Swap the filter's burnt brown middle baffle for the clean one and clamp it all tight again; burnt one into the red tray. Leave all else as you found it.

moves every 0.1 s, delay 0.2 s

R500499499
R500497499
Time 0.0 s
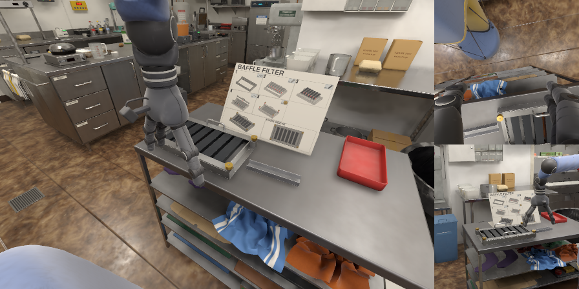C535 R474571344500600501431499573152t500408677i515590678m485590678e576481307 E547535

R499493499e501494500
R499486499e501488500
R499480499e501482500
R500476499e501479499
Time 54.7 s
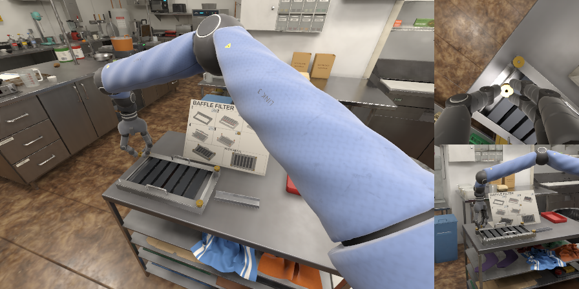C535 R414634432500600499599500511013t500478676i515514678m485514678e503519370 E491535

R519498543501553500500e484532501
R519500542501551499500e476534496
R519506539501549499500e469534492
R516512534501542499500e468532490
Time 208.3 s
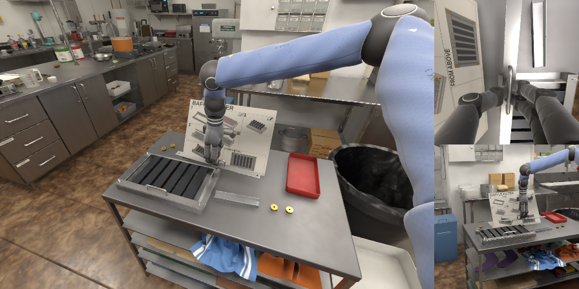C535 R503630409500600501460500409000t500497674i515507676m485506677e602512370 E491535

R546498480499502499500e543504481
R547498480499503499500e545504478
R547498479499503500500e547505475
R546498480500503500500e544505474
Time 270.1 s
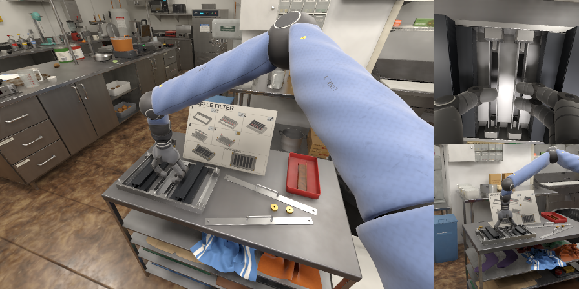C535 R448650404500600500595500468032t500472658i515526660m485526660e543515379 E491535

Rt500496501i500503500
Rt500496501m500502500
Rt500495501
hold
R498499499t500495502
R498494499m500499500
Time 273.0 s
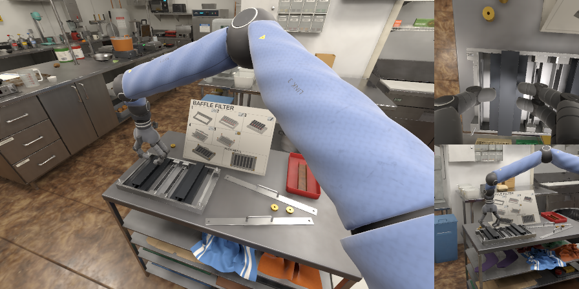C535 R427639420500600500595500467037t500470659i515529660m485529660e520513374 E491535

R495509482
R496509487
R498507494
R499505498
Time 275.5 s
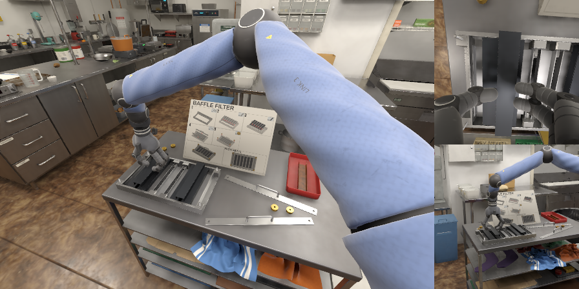C535 R429642412500600500595500467028t500473659i515524660m485524660e524514375 E491535

R524499488t500506497
R519501491e516498502
R513502493
R506503496
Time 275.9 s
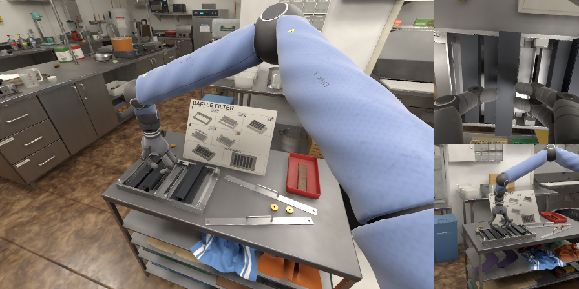C535 R440642407500600501595501467028t500473659i515523660m485523660e536511377 E491535

R501502498
hold
hold
R500499498
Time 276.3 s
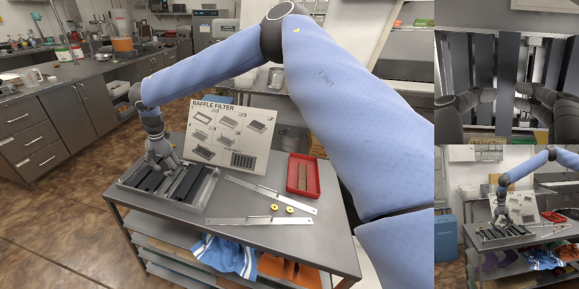C535 R442643406500600500595500467028t500473659i515523660m485523660e538511377 E491535

hold
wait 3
R500501499
R501503499
R501505499
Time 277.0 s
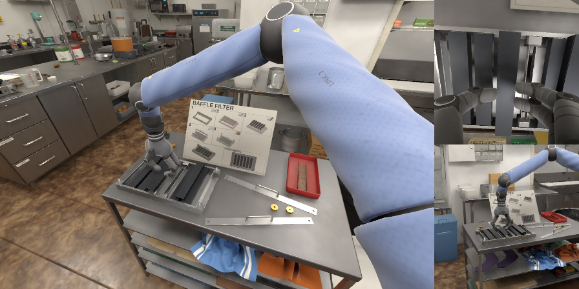C535 R442643406500600500595500468028t500473659i515523660m485523660e538511377 E491535

R500505499
R499507499
R499508498
R499506498
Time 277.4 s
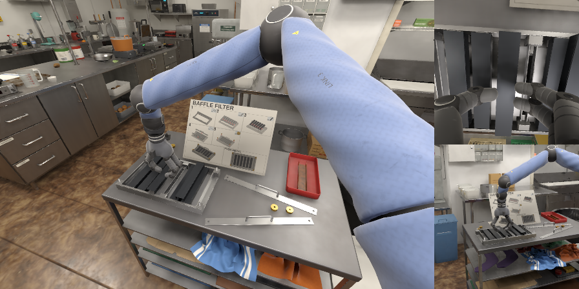C535 R442646406500600500595500468028t500473659i515523660m485523660e538513378 E491535

R499503499
hold
hold
hold
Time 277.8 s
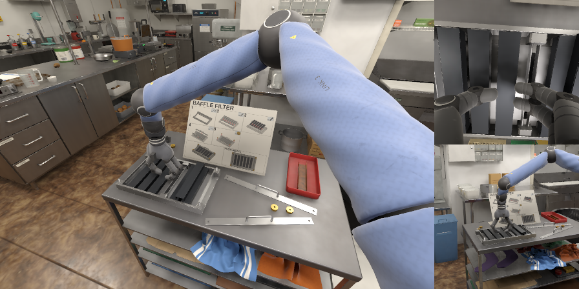C535 R442649406500600500595500468028t500473659i515523660m485523660e538515378 E491535

Rt500504498i500496499m500496499
Rt500501500i500499500m500499500
Rt500499500i500501500m500501500
Rt500497500i500502500m500502500
Rt500496500i500504500m500504500
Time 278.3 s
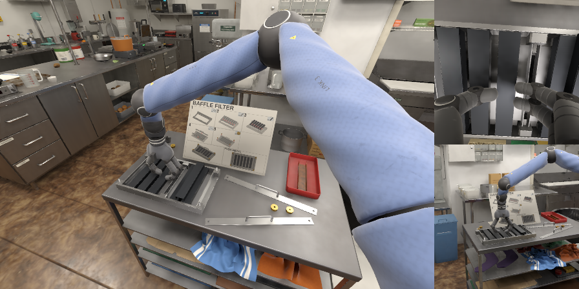C535 R442649406500600500595500468028t500473659i515523660m485523661e538515378 E491535

Rt500496500i500504500m500504500
Rt500497500
hold
Rt500498501
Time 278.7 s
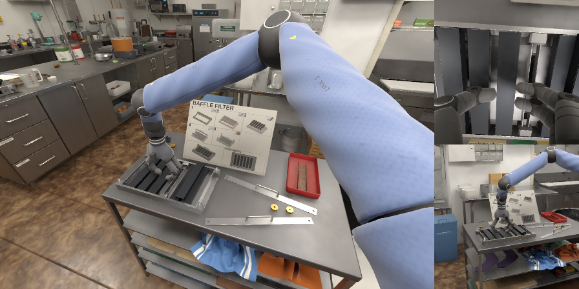C535 R442648406500600500595500468035t500470658i515527661m485527661e538514378 E491535

hold
R500498499t500498501
R500492499
R500486499
R504479498t500501500i500501500m500501500
R509478497t500502500
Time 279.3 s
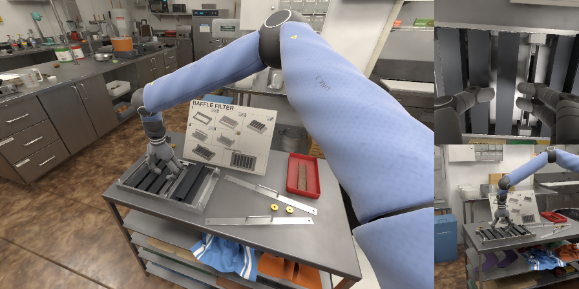C535 R443647406500600500595500468038t500467659i515528661m485528661e538513378 E491535

R520480497t500503500
R530485497
R541491496e537490499
R546496495e541493499
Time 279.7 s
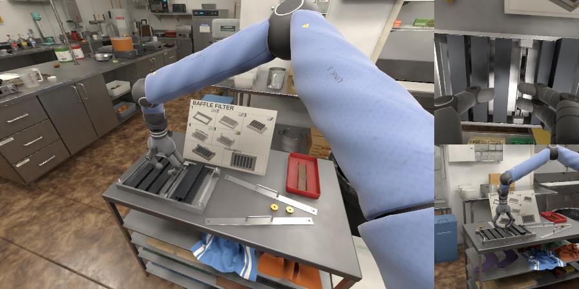C535 R447639406500600501595500468037t500469659i515529661m485529661e544508377 E491535

R545498495499501500500e541496498
R539500495
R527501496
R517502497
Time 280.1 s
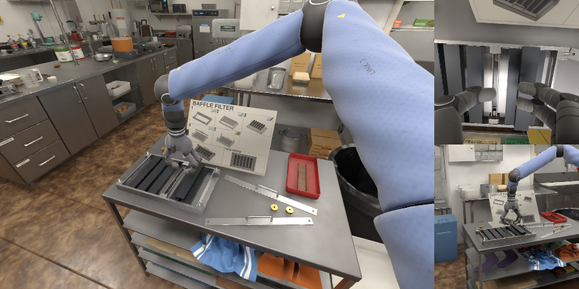C535 R467637404499600500594501467036t500470659i515529661m485529661e564504376 E491535

R507503499
R502503499
hold
hold
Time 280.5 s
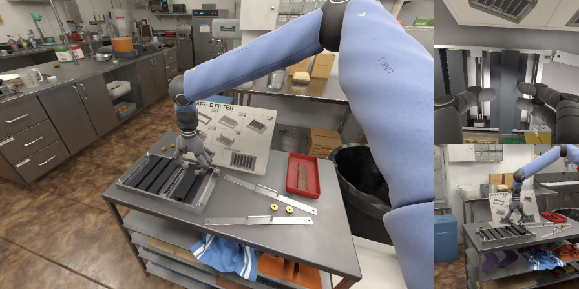C535 R473639404499600500594501467036t500470659i515529661m485529661e568505376 E491535

hold
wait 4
R498501494
R496504488
R495508484
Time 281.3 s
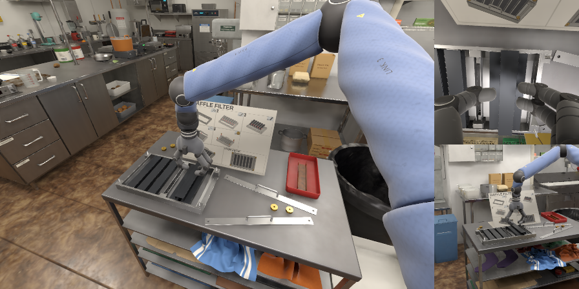C535 R474639404500600500594500467036t500470659i515529661m485529661e568505376 E491535

R495509483
R496509488
R498508493500500499500
R499505498
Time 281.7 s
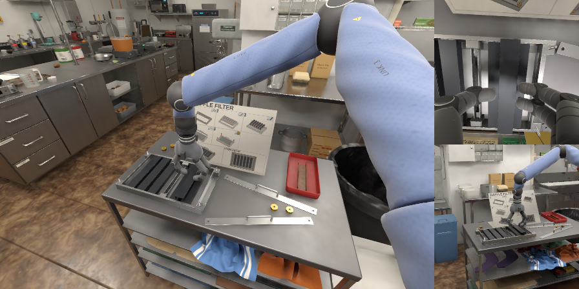C535 R472643398500600500594500467036t500470659i515529661m485529661e567507377 E491535

R499502499
hold
hold
Rt500504500i500495500m500495500
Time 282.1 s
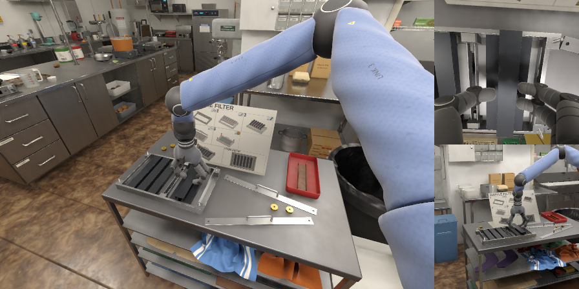C535 R472645397500600500594500467036t500470659i515529661m485529661e566508377 E491535

Rt500505500
Ri500494500m500494500
Rt500499499i500499499m500499499
Rt500501498i500498498m500498498
Ri500498498m500498498
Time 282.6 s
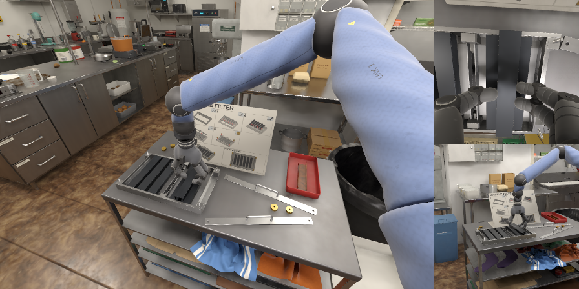C535 R472645397500600500594500467031t500472659i515525661m485525661e566508377 E491535

Rt500503499i500497499m500497499
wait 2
R499495499
R497491500
R491490501t500503499
R484492503t500504499i500498500m500497500
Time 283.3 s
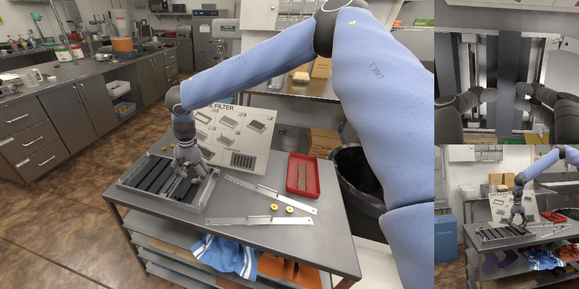C535 R471643397500600500594500467028t500473658i515524660m485524660e566507377 E491535

R477495505i500497499m500497499e478499501
R471497507t500505498i500496499m500496499
R470498508i500495498m500495498
R473499507
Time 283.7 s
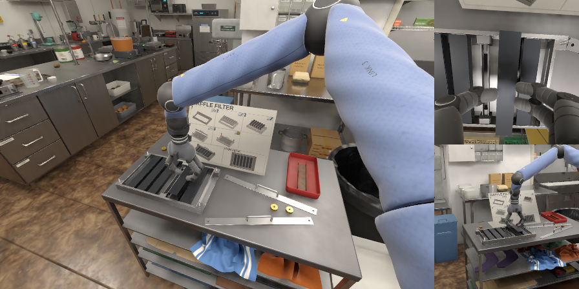C535 R463641400501600500594499467028t500474659i515524660m485524660e557507377 E491535

R479500505
R485502503
R492503501
R496502500501500501500
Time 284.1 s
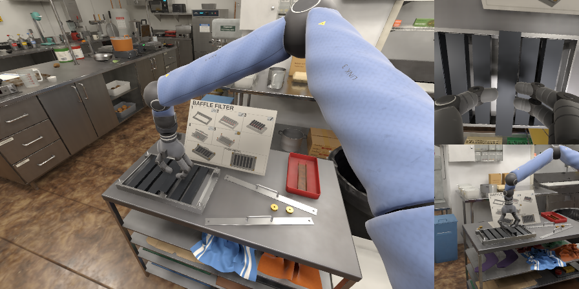C535 R454642402501600499594499467028t500473659i515524660m485524660e549509378 E491535

R499501499
hold
hold
hold
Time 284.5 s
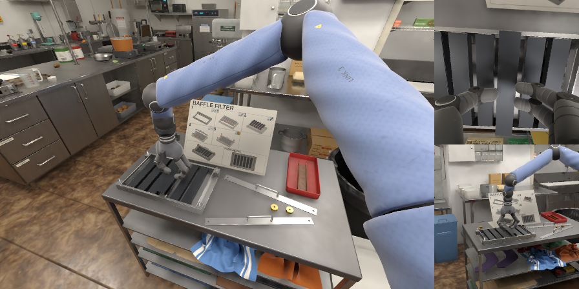C535 R453643403500600500594500467028t500473659i515524660m485524660e549509378 E491535

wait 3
R500501499
R501503499
R501505498
R500505498
R500507499
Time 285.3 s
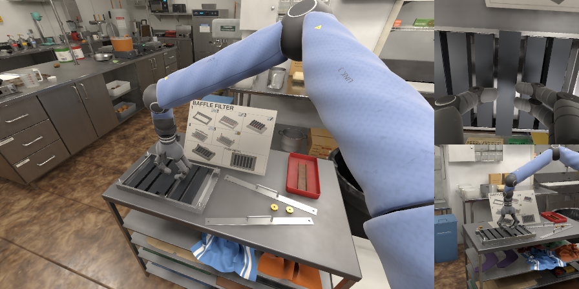C535 R454644403500600500594500467028t500473659i515524660m485524660e549510378 E491535

R499507499
R499506499t500504498i500498499m500497499
R499503499
R499501499
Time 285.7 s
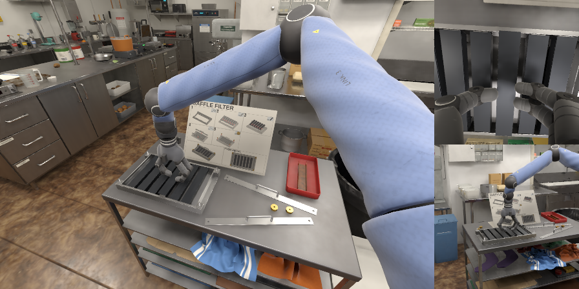C535 R454647402500600500594500467027t500473659i515523660m485524660e549512379 E491535

hold
hold
R499499499500500499500t500503499i500498500m500498500
Rt500501500i500499500m500499500
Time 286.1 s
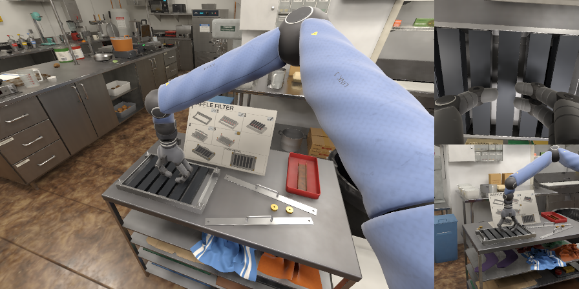C535 R454649402500600500594500467027t500474659i515524660m485524660e549513379 E491535

Rt500499500i500501500m500501500
R500499499500500500500t500497500i500502500m500502500
Rt500496500i500504500m500504500
Rt500496500i500504500m500504500
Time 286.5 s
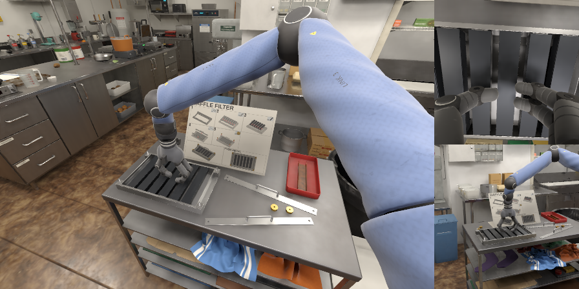C535 R454648402500600500594500467028t500474659i515524660m485524660e548513379 E491535

Rt500497500i500504500
Rt500497500i500504500m500504500
Rt500497501i500504500
Ri500505501m500505501
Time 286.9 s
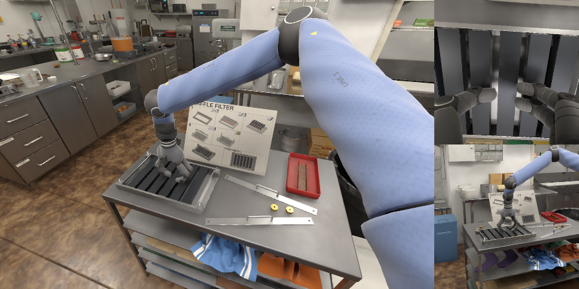C535 R454648403500600500594500467033t500471658i515526660m485526660e549513379 E491535

hold
Ri500505501
Rt500498502m500505502
R501496498i500505502
R501491498i500506502m500506502
R500483499i500502501m500502501
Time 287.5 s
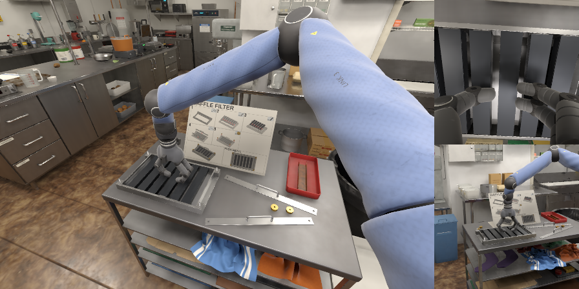C535 R454648402500600500594500467038t500468659i515529660m485529660e549512379 E491535

R498478499t500502499i500498499m500498499
R498479499
R499484499
R500491499i500499500e499495498
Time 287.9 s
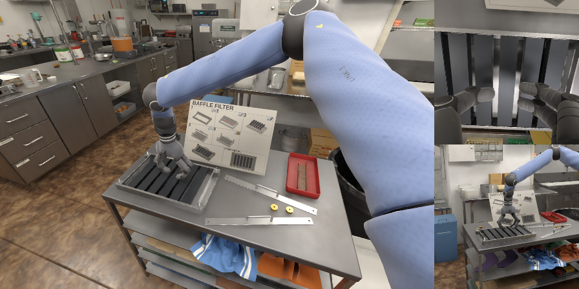C535 R454641402500600500594500467038t500469659i515530660m485530660e550508378 E491535

hold
hold
hold
Rt500499502i500501502m500501502
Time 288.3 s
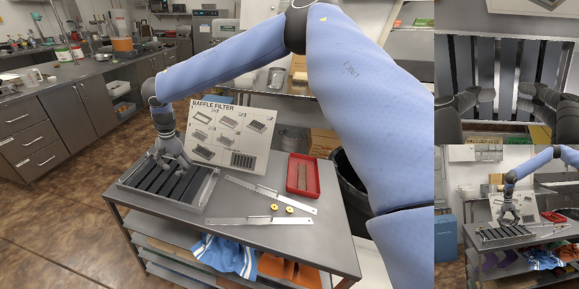C535 R454639402500600500594500467037t500470659i515529660m485529660e550506377 E491535

Rt500487511i500513511m500513511
Rt500468519i500535519m500535519
Rt500449516i500552516m500552516
Rt500456508i500547507m500546507
Rt500471499i500527499m500527499
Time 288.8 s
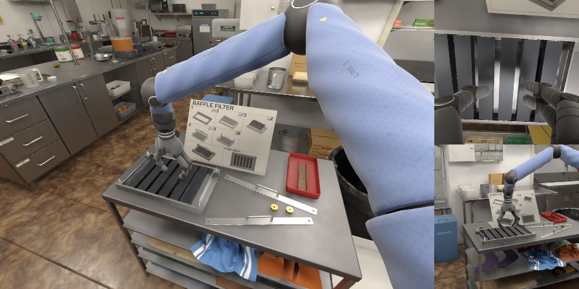C535 R454639402500600500594500467081t500448675i515552676m485552676e550506377 E491535

Rt500487497i500511498m500511498
hold
hold
R504495496500502500500t500511500i500492500m500492500
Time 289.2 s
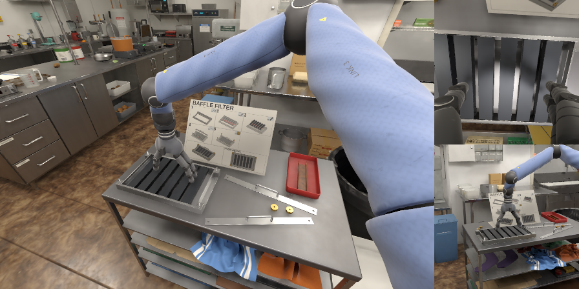C535 R454639402500600500594500467152t500409677i515590678m485590678e550506377 E491535

R509492493500504500500t500513500i500488500m500488500
R518493489500508500500t500512500i500489500m500489500
R525498485500511500500t500508499i500490499m500490499
R529500483500513500500t500506500i500490500m500489500
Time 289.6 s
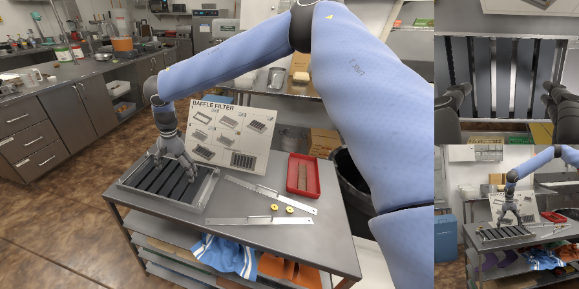C535 R458637400500600500592500462136t500421677i515579679m485579679e555505376 E491535

R528499483499512500500t500505500i500489500m500489500
R527499483499512499500t500506500i500489500m500488500
R527499483500513499500t500506500i500489500m500489500e526500498
R527499483500513499500t500507500i500489500m500489500e527500497
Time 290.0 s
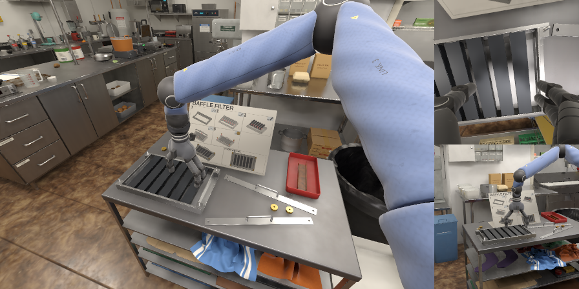C535 R468637394500600500585500447118t500427677i515568678m485568678e565506376 E491535

R529499483499513500500t500507500i500489500m500488500e530501496
R529499483499512500500t500508500i500489500m500488500e530503496
R528498483499512499500t500509500i500489500m500488500e529503496
R527499483500512499500t500509500i500488500m500488500
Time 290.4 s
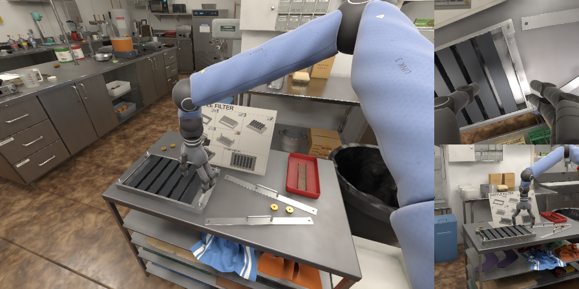C535 R482637387500600500572500431093t500437677i515554678m485552678e580506374 E491535

R527499483500513499500t500509500i500488500m500488500
R528499483499513500500t500509500i500488500m500488500
R528499484499513500500t500511500i500488500m500488500
R529499483500512499500t500512500i500487500m500487500
